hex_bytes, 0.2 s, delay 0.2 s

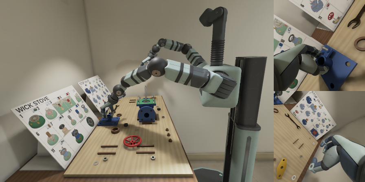R 72 117 1242, 0 100 1, -99 0 10, 28, tips 13 12 91, 13 67 91, 5 37 62, -8 33 56. L -209 362 821, 1 100 -1, 97 -1 -25, 32, tips 12 -16 105, 20 -62 106, 5 -60 106, -8 -34 55. Base. Camera 417, -2 24 97, 100 6 0

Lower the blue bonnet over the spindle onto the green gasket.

800800800800800800A75800800800800800800800800800800800800800800800800800800D138057A07F27F58327F38008288028017FF7EF800800800
